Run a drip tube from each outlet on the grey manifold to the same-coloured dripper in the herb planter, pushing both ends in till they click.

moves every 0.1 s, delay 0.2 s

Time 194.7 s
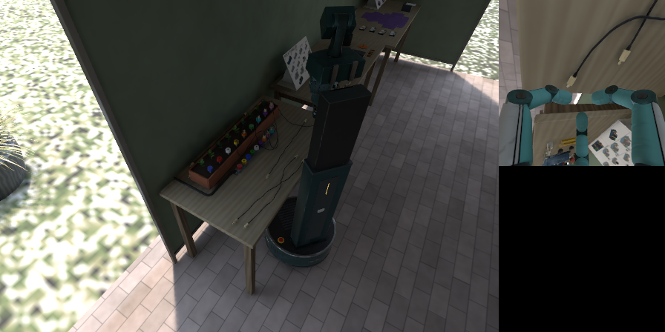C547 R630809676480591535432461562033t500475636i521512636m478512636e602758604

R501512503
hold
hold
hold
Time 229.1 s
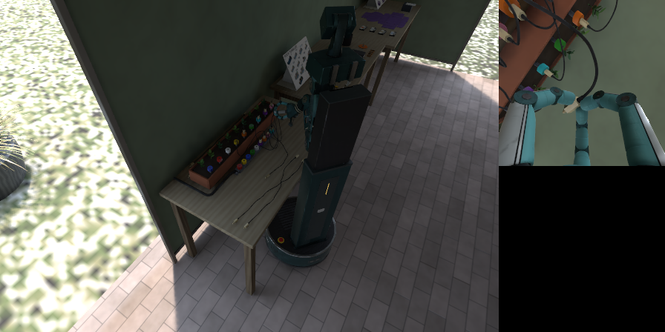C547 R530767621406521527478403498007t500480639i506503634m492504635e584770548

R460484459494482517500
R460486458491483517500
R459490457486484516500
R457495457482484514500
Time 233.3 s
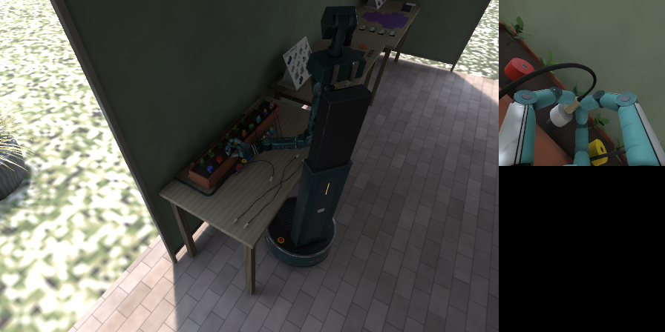C547 R461794572406498534533468589008t500480639i506504635m492504635e583771563

hold
hold
R500507500
R500502500t500527479
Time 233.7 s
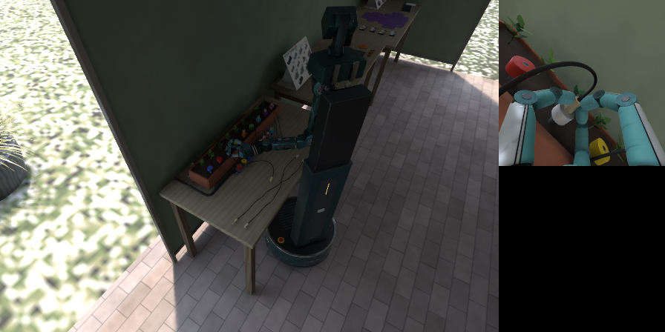C547 R461795572406498534533468589008t500480639i506504635m492504635e583771563

R501501500t500524483i484491482m517490482
Rt500514492i496498495m505497494
R503500499t500500497i511506501m491505500
R504498498t500498498i514508502m488507501
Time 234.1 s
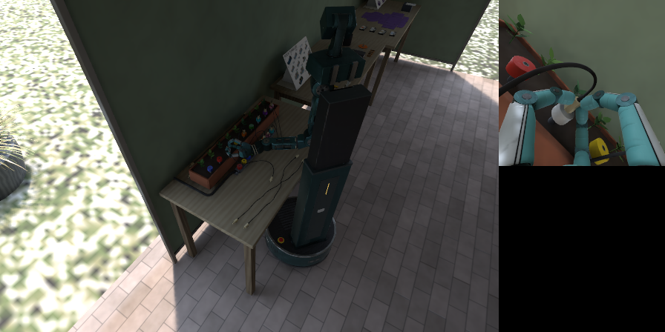C547 R461795572406500534533468589007t500480639i506503635m492504635e584771563

R504498499t500498497i515509502m486508502
Rt500498498i509505501m493504502
Rt500500499i502501500
Rm501499500
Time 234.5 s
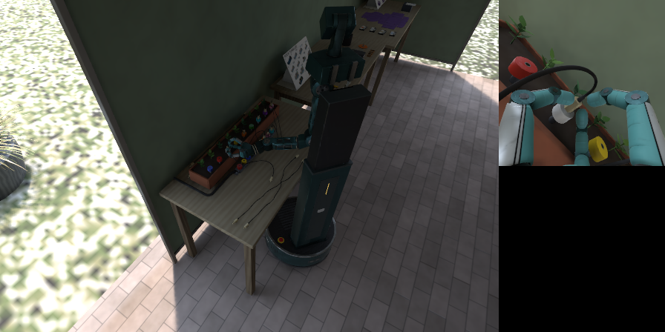C547 R462794571406500534532468589025t500478637i518510636m483510636e585771562

R500500499t500498501i501500500m499501500
R504498498i501500500
R509495497t500497500i502501500m498501500
R515492495t500496500i503502500m497502500
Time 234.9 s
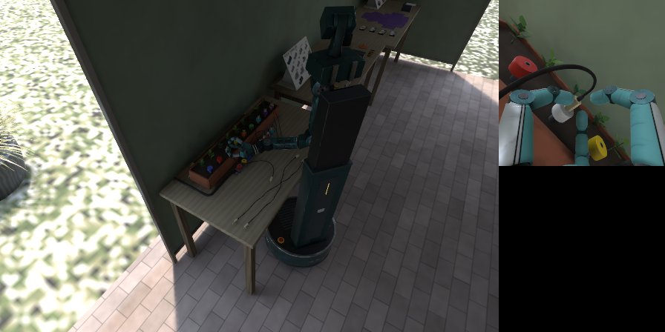C547 R462794571406500534532468589030t500477636i520512636m480512637e586771562

R518489493t500498500i502501500m498501500
R520489492t500494500i505503500m495503500
R522488492
R527489490499500500500
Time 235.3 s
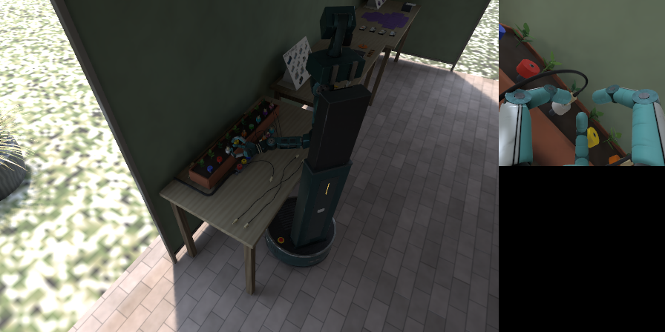C547 R469790569406500534532468589037t500473636i523513637m477513637e592771562

R531489488496500499500t500499500
R533487487488497495500t500496503i505503504m495503504
R532484487481495490500t500497503i503502503m497502503
R528484487477494486500t500494507i507504509m492504509
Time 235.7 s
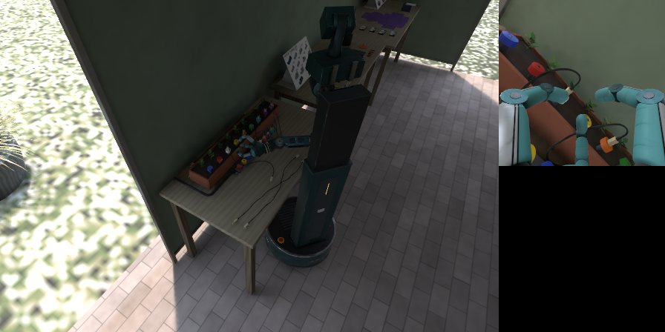C547 R480786565406504534531471591045t500469636i527515637m474515637e604769563

R522485488476495484500t500496506i502501502m498501502
R518486488477497482500t500493509i505503508m494503508
R516487488479498480500t500495507i504502506m496502506
R515490488481499478500t500496505i504502506
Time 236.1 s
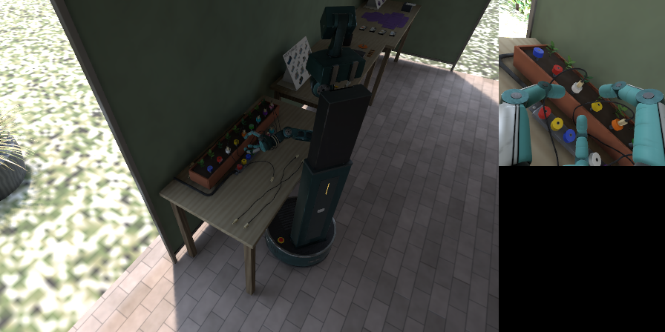C547 R492780559407532521521498598058t500462644i532519643m468519643e614765562

R513492488483500477500
R511496487485502475500
R509500487487503474500
R506505488490504473500
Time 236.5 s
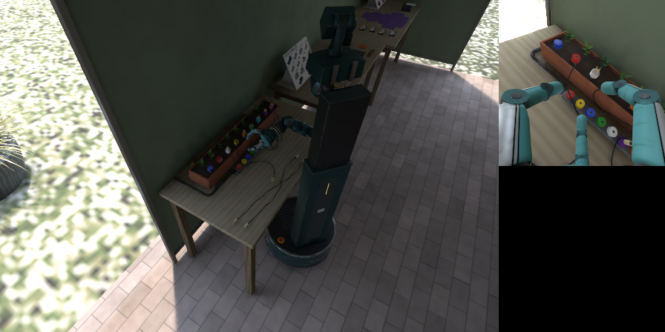C547 R498777553422563507523517596068t500458650i537521650m463521650e610767560

R504509489492505472500
R503512490494507471500
R502513491495508472500
R501513492497508473500
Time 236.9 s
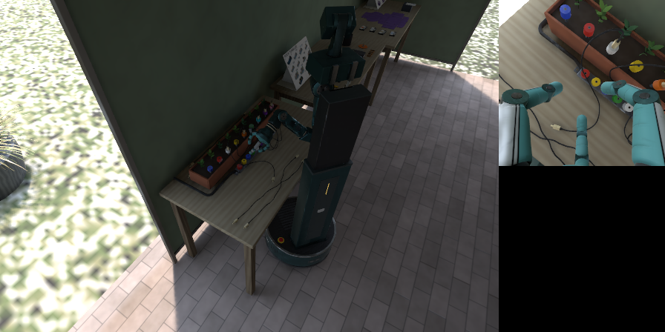C547 R501780548452588501536519591068t500457650i537521650m463521650e592771562

R500513493499507476500
R500513494500505481500
R500513496500503486500
R501508498500501492500
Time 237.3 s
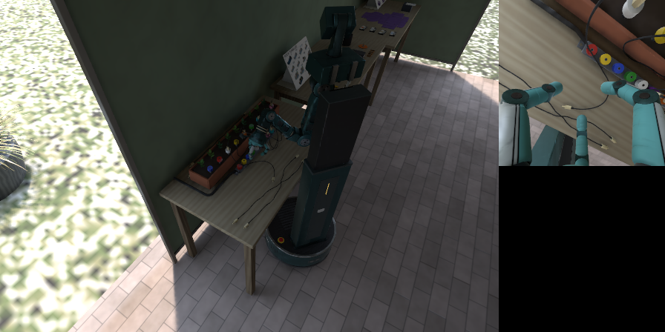C547 R502786545487599501550506586068t500457650i537521650m463521650e573770562

hold
hold
hold
Rt500502496i498499497m502499497
Rt500505499i493496498m507496498
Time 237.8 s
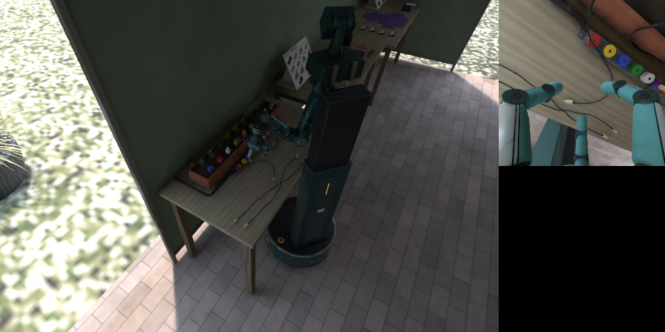C547 R503789544497600501552501585068t500457650i537521650m463521650e567769562

Rt500502498i499499498m501499498
Rt500500499
R501501499500499500500t500500497i500500496m500500496
R505502498502493502500t500503496i500500499m500500499
R511504497504487503500t500508498i490494496m510494496
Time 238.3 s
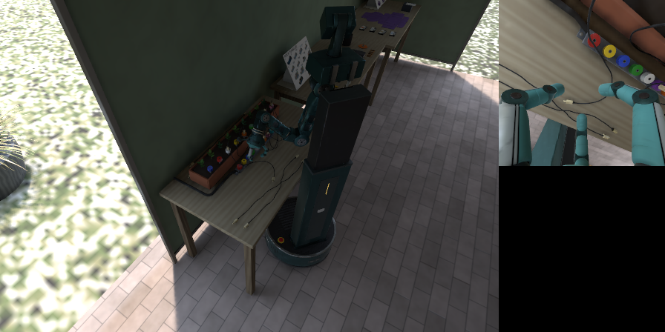C547 R503789544497600501552501585062t500461648i534519647m466519647e568769562

R516509496505480505500t500501499i499499497m501499497
R519513496506475506500t500503499i497498499m503498499
R520515496507473507500t500510496i488493495m512493495
R519515496507473508500t500500498i502501500m498501500
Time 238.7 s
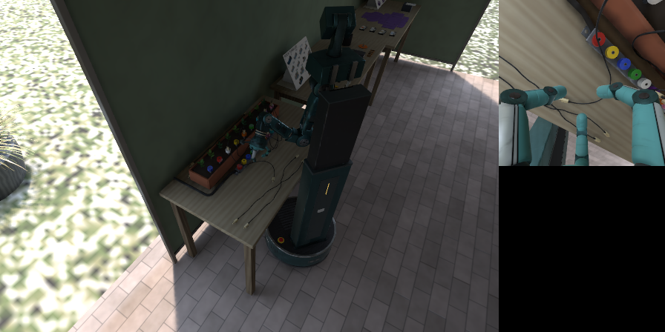C547 R507791543492600505537498593050t500466645i528516644m472516644e572770562

R517514497507473508500t500503498i493496496m507496496
R515513498507473508500t500493500i508505500m492505500
R514512498507473508500t500495500
R513512498507473508500i507504501m493504501
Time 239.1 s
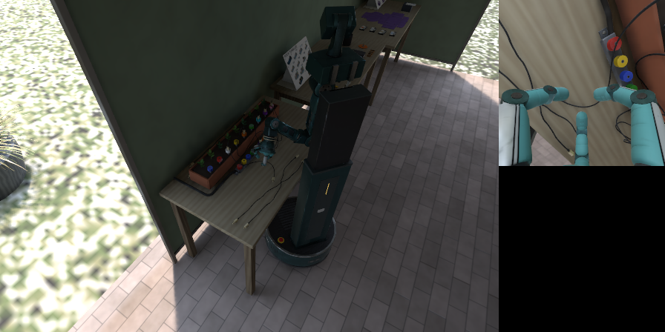C547 R514797542478597510499490599044t500468642i526515642m474515642e584771563

R513510498507473509500t500498500
R512509498507473509500t500500499
R511508499507473508500
R509508498507473508500t500499500
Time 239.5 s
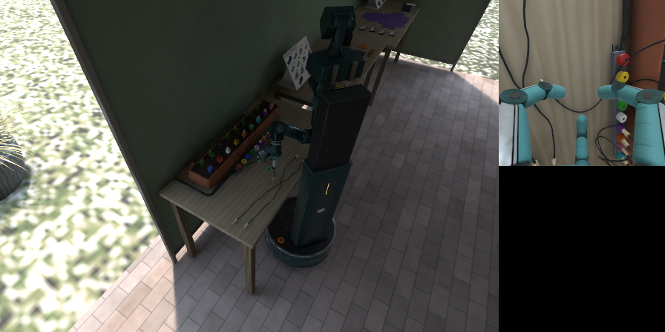C547 R520801541463592508463477590055t500464642i531518642m469518642e594770565

R508507498507473508500t500499500
R508506498508473508500
R508505498508473508500
R507504498507473508500
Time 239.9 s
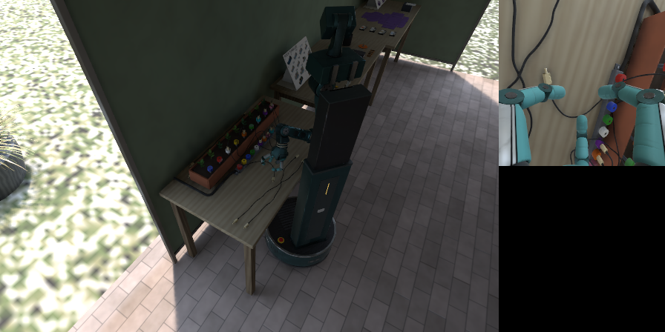C547 R523804540450587500435463566056t500463642i531518642m469518642e601769567

R507504498508473508500
R505503498508473508500
R505503498509473507500
R504503499509473507500
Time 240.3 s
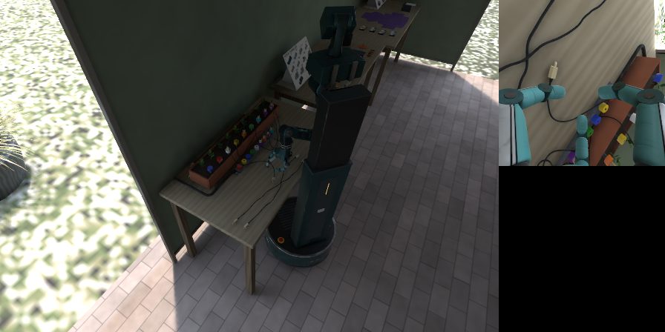C547 R526806539442581488421448533056t500463641i531518642m469518642e606768569

R504503498509473506500
R503503498509474506500
R502502498510473506500
R502502499510473506500
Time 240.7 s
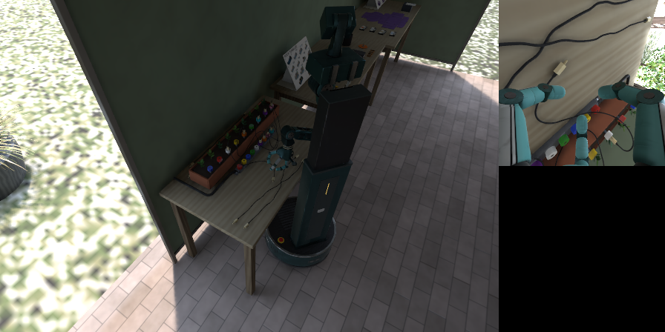C547 R528807537442577475421439494056t500463641i531518642m469518642e609767571

R501501499510473505500
R501501499510474505500
R500500498510473505500
R500501498510473505500t500501500
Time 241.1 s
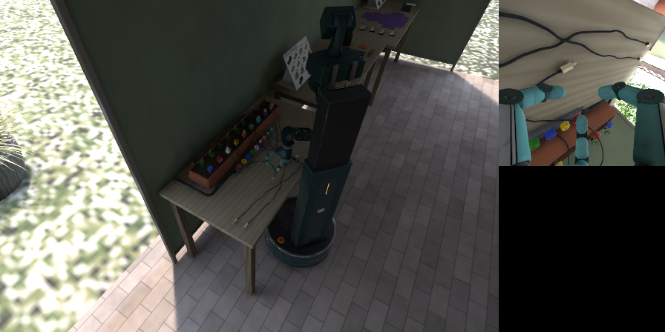C547 R529808537447577464437436456056t500463641i531518642m469518642e609767572

R500500498510473504500
R500500499511473504500t500502498i499499498m501499498
R499499499511473504500t500504499i496498499m504498499
R499499499511474504500t500501498i498499497m502499497
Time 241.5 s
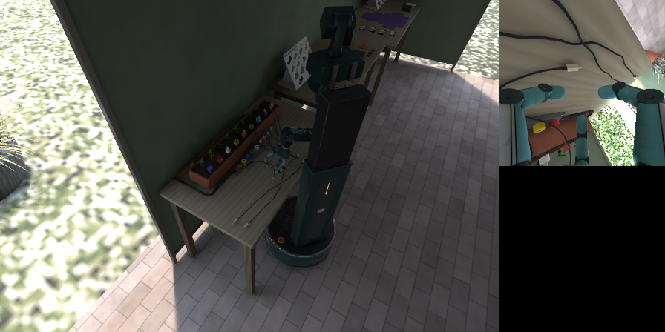C547 R529809536458580457464442427056t500464641i531518642m469518642e607767572

R500499498510474503500t500503499i497498499m503498499
R500499499510473503500t500508497i490494495m510494495
R500499499511473503500t500502497i499499497m501499497
R500499499511473503500t500503499i495497497m505497497
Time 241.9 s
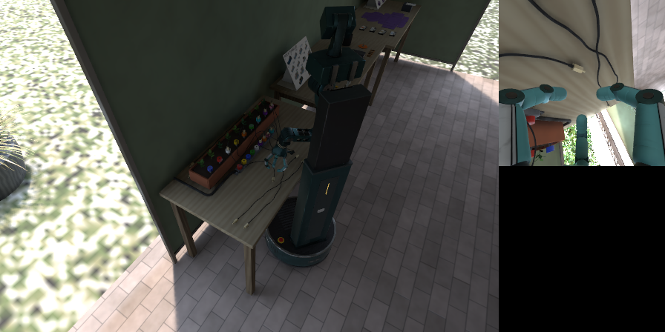C547 R529808535470585456498453412050t500466639i528516639m472516639e604768572

R500499499511473503500t500498500i503502500m497502500
R500499499511473503500t500499499i501500500m499500500
R500499499510473503500i499500500m501500500
R501499499510473503500t500502499i499500500m501500500
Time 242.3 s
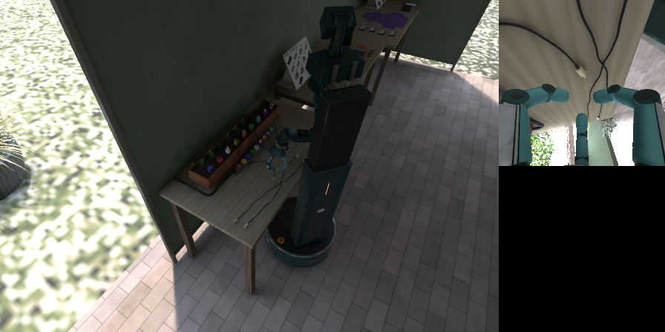C547 R530808535484590461536468412039t500471637i524514636m476514636e601769572

R501500499511474504500t500506499i495497498m505497498
R500500498511474504500t500500501i499499500m502499500
R500501498510473503500t500503501i499499501
R500502498509475503500t500504498i494497497m505497497
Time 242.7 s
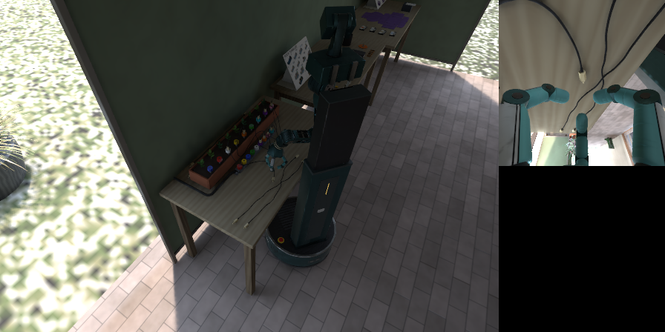C547 R530808535493595471568483429038t500472636i523513636m477513636e600769573

R500502499506484502500t500502500i500500501m500500501
hold
Rt500499501
hold
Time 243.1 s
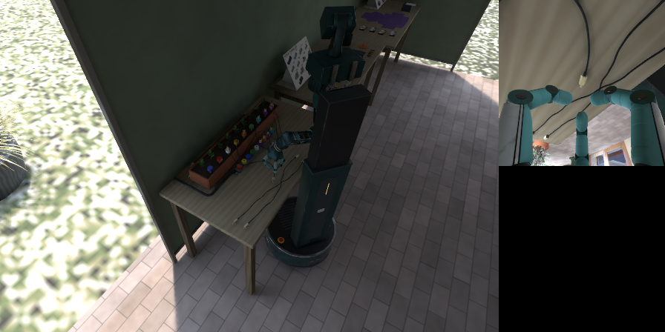C547 R530809534497598482588494454029t500476635i519511635m481511634e599769574

R500501499500499500500
R501503498503491502500
R501507497506482503500
R502512498506482502500
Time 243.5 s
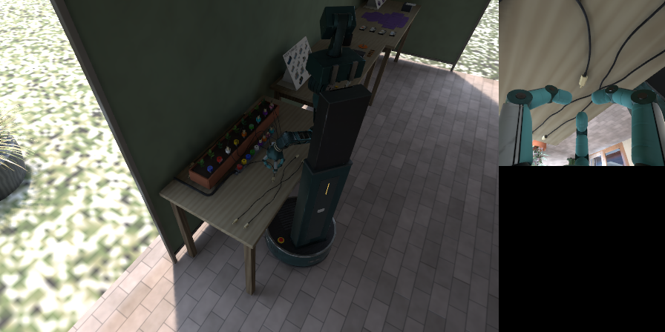C547 R530809534497598482589494455034t500475636i522513637m479512637e599769574

R503515498504487501500
R502510499502493501500
R501504500
hold
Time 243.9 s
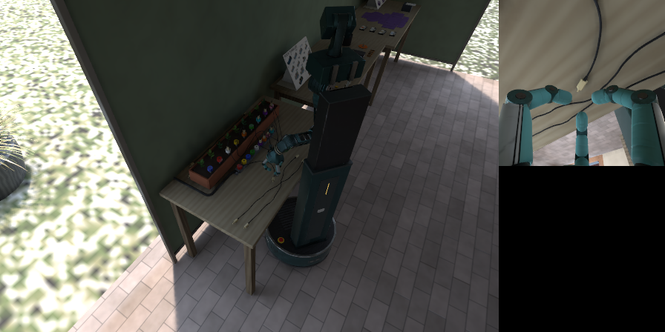C547 R531813533498599489597499476034t500475636i522513637m479512637e600768576

hold
R500513500500499500500
R500526500500498500500
R501530501500498500500
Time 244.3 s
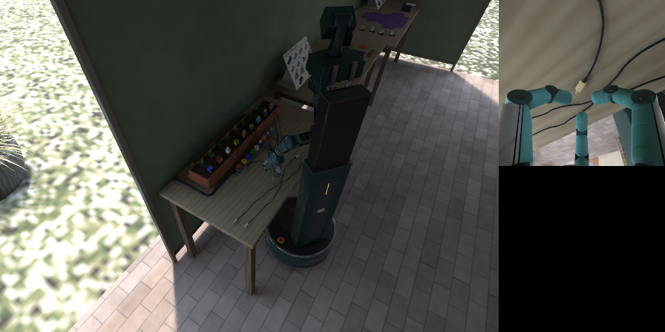C547 R531814533497599490598500478034t500475636i522513637m479512637e601768576

R500525500
R500519500
R500513500
R500508500
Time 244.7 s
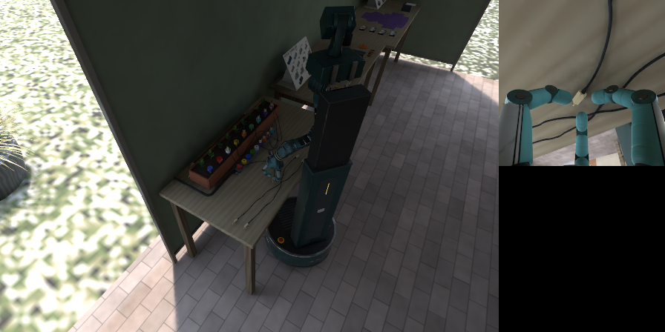C547 R531825534498599490598500480034t500475636i522513637m479512637e602768577

R500505500
R500502500
hold
Rt500504500i497499500m503498500
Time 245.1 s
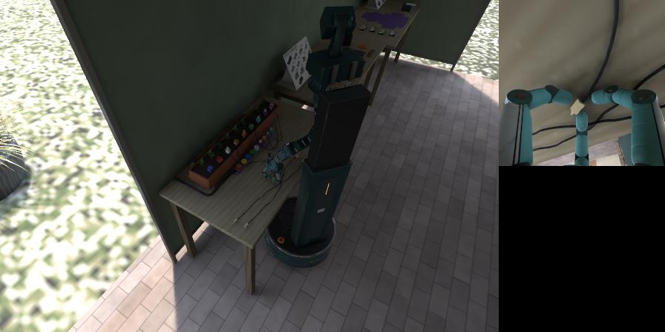C547 R531829534498599490598500480034t500475636i522513637m479512637e602768577

Rt500506500i496497500m505497500
hold
Rt500504500i495497500m505497500
Ri495497500m505497500
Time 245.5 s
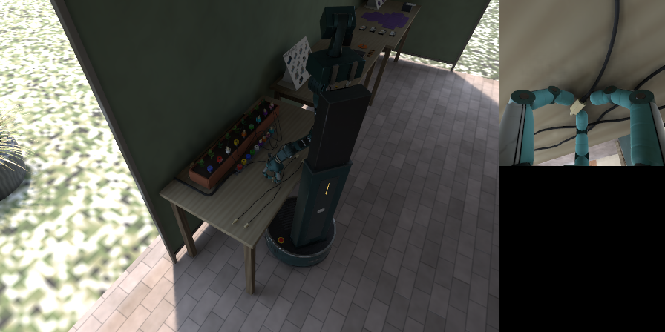C547 R531829534498599490598500480027t500479636i519511637m481511637e602768577

Rt500503500m505497500
Rt500499500i495497500m500500499
Ri495497500
hold
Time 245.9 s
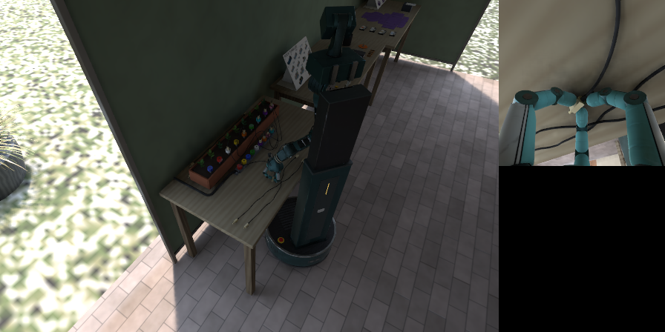C547 R531829533498599490598500480018t500482637i514508637m486508637e602768577

Rt500499500
Rt500508495i491495492m510494493
Rt500514491i485491486m517490487
Rt500511494i489494491m513493492
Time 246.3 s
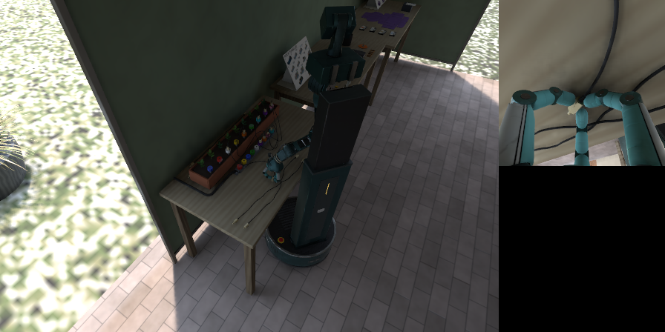C547 R531829534498599490598500480016t500480636i510506637m485509636e602768577

R500498500t500511494i491495493
R500494500t500512494i491495493m510494493
R500489500t500513493i490494492m511494492
R500484500t500514492i489494491m512493491
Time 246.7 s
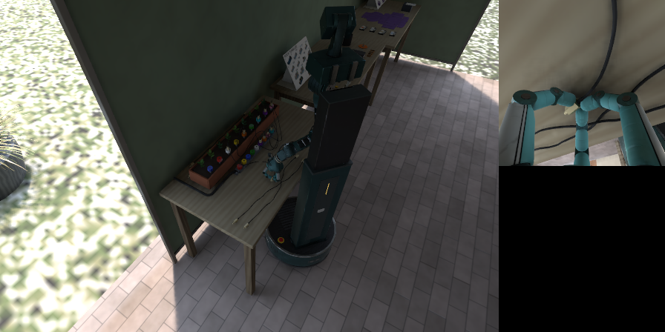C547 R531829534498599490598500480008t500481636i506504634m490506634e602768577

R500480500t500515492i488493490m513493490
R500479500t500516491i488493489m513492489
R500486500t500517490i487492488m514492488
Ri486492487m514492487
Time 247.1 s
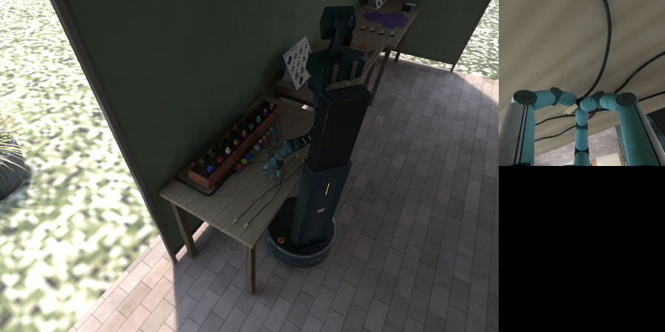C547 R531822534498599489598500480007t500481637i505503634m491505635e602768577

Rt500518489m515491486
Rt500519489i485492486
Rt500519488i485491485m516491485
hold
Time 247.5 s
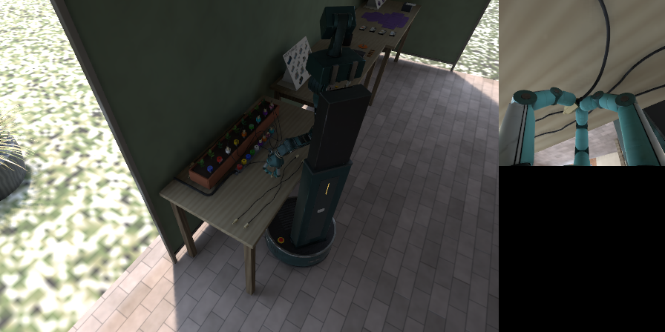C547 R531819534498599490598500480007t500481637i505503634m491505635e602768577

Rt500520487i484491483m517490483
hold
Rt500521486i483490482m518490482
hold
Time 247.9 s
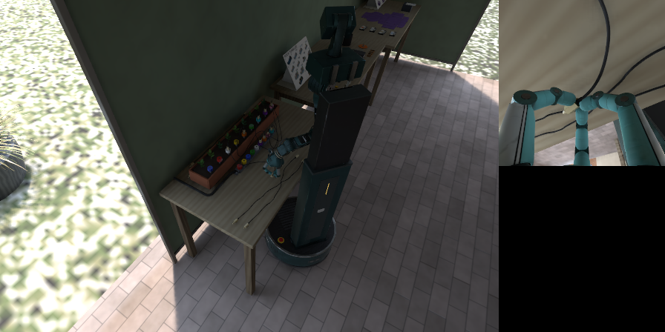C547 R531819534498599490598500480007t500481637i505503634m492505635e602768577

Rt500522485i482490481m519489481
Rt500523485i482489480m519489480
hold
hold
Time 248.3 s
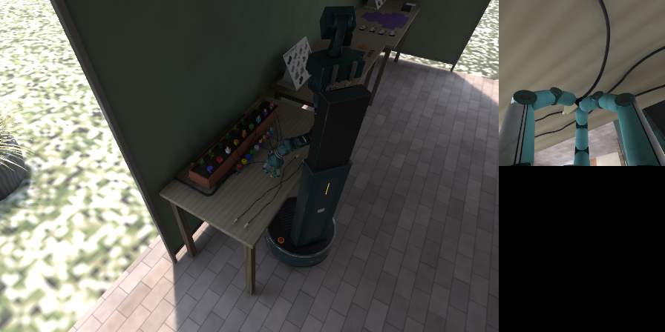C547 R531819534498599490598500480006t500481637i505503634m492505635e602768577

hold
hold
hold
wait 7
Rt500523484i481489479m520488479
